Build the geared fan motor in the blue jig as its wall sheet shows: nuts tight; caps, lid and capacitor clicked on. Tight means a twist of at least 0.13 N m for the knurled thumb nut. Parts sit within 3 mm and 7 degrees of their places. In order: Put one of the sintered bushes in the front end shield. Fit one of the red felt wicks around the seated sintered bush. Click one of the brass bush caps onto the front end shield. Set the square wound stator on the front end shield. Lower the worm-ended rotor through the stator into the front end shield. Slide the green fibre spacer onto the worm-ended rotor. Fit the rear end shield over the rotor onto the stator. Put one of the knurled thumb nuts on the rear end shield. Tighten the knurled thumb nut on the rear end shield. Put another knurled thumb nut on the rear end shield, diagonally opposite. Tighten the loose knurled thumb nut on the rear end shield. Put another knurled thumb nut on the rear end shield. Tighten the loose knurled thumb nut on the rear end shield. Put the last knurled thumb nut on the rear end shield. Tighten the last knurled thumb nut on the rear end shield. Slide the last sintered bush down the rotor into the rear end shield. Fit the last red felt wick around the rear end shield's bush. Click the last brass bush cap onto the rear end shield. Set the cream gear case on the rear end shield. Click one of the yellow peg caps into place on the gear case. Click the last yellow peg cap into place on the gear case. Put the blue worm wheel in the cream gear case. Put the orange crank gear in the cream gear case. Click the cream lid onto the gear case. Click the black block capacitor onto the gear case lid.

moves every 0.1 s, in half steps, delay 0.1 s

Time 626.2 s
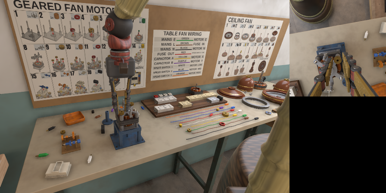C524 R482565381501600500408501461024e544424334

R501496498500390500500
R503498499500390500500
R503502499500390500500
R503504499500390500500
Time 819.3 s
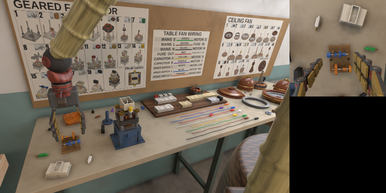C524 R432593376500600500409500459076e509459339

R501530498
R500534500
R503530499
R503518499
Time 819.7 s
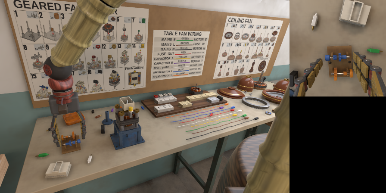C524 R432600376500600500409500459076e507463340

hold
R503500497
hold
R503496499500500500473
R503496499
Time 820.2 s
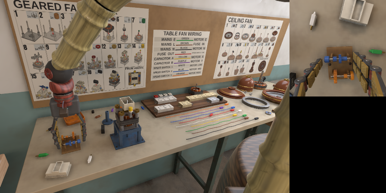C524 R432602376500600500409500459076e506465341

hold
hold
hold
hold
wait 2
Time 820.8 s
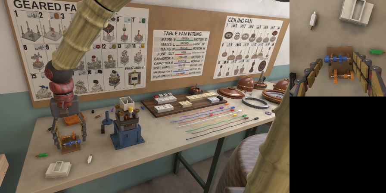C524 R432602376500600500409500459076e506465341

hold
hold
hold
hold
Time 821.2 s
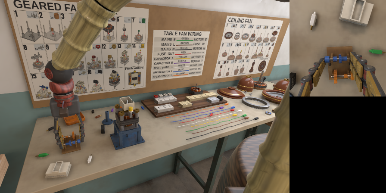C524 R432602376500600500409500459061e506465341

hold
hold
hold
hold
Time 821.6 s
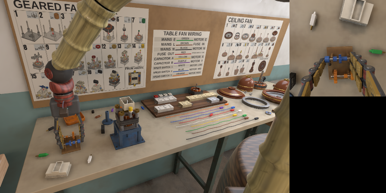C524 R432602376500600500409500459060e506465341

R503484499
R503470499
R503448499
R505430497
R514416502
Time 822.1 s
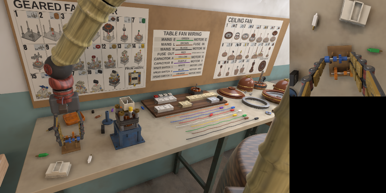C524 R432597377500600500409500459060e508462340

R529412507
R551408517
R568406524
R579406530
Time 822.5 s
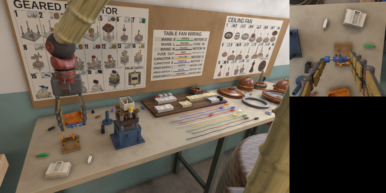C524 R438580378499600500409499459060e516449338

R583408529
R587412530
R589420531
R596438533
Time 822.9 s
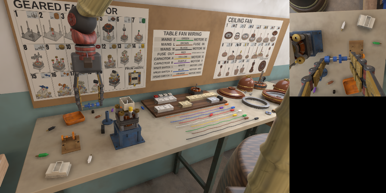C524 R454561385499600500409499459060e531433338

R605460538
R607486539
R596502535
R568512524
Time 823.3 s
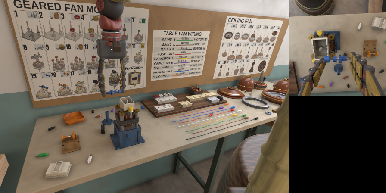C524 R475552393499600500409499459060e545424338

R540512513
R518506504
hold
hold
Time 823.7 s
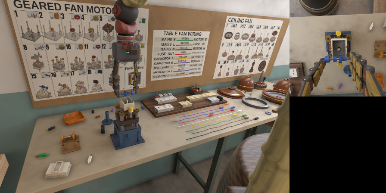C524 R485555397500600499409500459060e548423339

hold
R503502499
R503508499
R503512499
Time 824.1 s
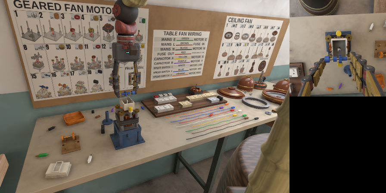C524 R485555397500600500409500459060e548423339

R503512499
R503514497
R503514497
R503514497
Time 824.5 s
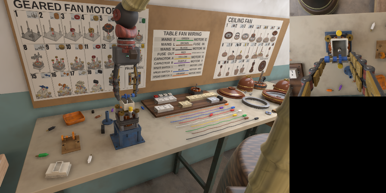C524 R485559397500600500409500459060e547425340

R503512499
R501508498
R501502498502502501500
R503498497
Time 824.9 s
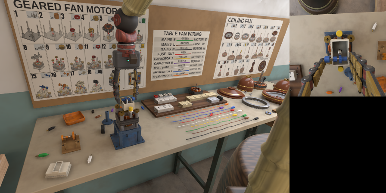C524 R485562397500600500409500459060e546426341

hold
hold
hold
R501496498500500500510
hold
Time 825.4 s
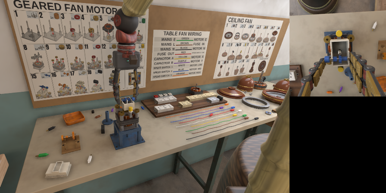C524 R485562397500600500409500460060e546426341

hold
hold
hold
hold
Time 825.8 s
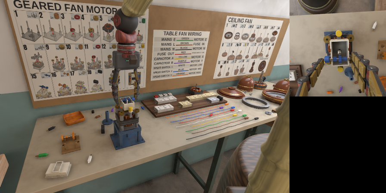C524 R485562397500600500409500459070e546426341

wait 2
R503484497
R503468497
R501444498
R495432496
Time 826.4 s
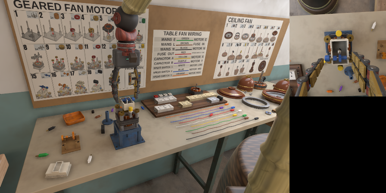C524 R485560397500600500409500460070e547425340

R473438491
R447458487
R416492481
R394522478
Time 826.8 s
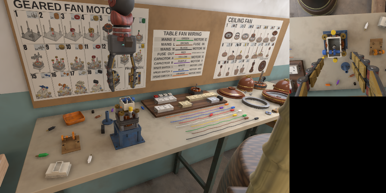C524 R479548395500600501409500460070e548422337

R389548474
R395562474
R405574475499498502500
R413584478
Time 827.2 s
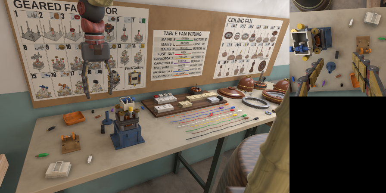C524 R456557391501600500409501460070e532433340

R416592481
R416596481
R420594482
R428586481
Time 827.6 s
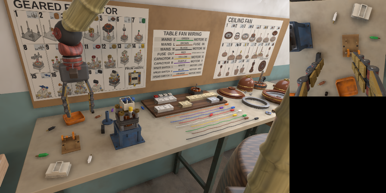C524 R438576387502600500409501459070e516450343

R452564486
R475542492
R492516498
R501502498
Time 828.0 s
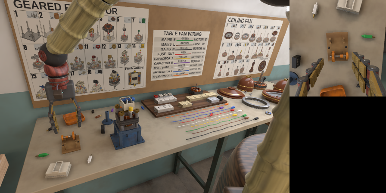C524 R426591384501600500409501459070e506464343

hold
hold
R500508500
R500518500
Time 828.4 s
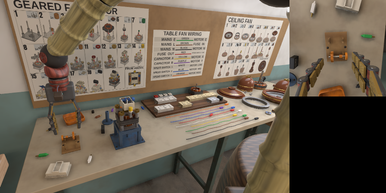C524 R426592384500600500409500459070e506465343

R503532499
R503538499
R503534497
R501520498
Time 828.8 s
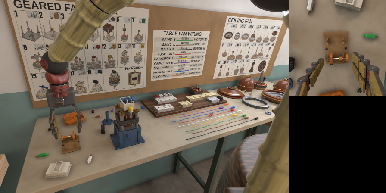C524 R426598385500600500409500459070e504469344

R503508497
hold
hold
R503494499500500500474
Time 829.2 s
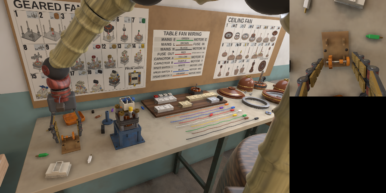C524 R426602384500600500409500459070e504471344

hold
hold
hold
hold
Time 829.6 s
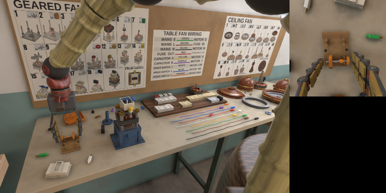C524 R426602385500600500409500459070e504471344

hold
hold
hold
hold
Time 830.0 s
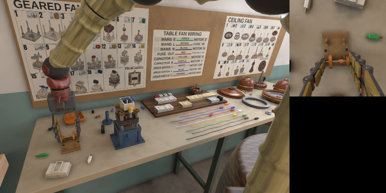C524 R426602384500600500409500459056e504471344

hold
hold
hold
R501484498
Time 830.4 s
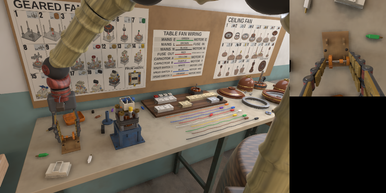C524 R426602384500600500409500459055e504471344

R501468498
R503446499
R509430497
R523414499
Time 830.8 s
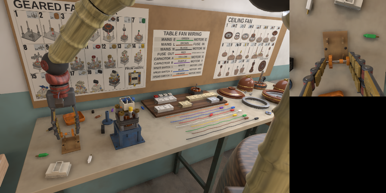C524 R426596385500600500409500459055e505468344

R544410500
R566410503
R585410504
R593410505
